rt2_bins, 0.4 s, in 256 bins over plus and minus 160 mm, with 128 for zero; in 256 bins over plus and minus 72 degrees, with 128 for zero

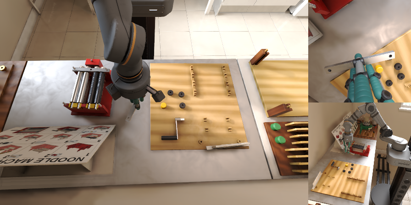R 554 35 121, 0 0 -100, -99 -13 0, 25. Base. Camera 764 80 632, -37 3 -93, 3 100 2

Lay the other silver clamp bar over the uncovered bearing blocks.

0 129 66 139 128 128 83 223 128 128 128
